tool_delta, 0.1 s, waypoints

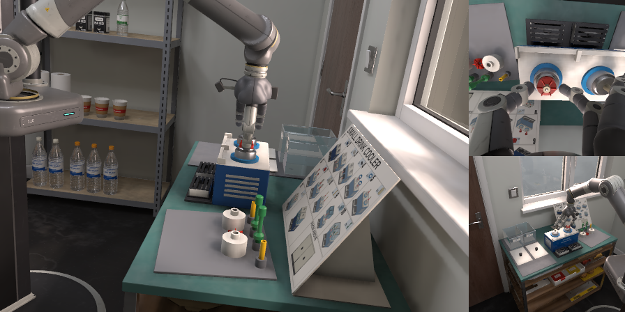R 71 323 1170, 0 100 3, 6 -3 100, 48, tips 0 -37 176, 30 123 159, 0 34 178, -30 121 160. Base. Camera 507, 3 31 95, 99 -11 0

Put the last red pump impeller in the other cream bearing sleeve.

R507495479501500500496t500501500i500502498m500499500r500503497
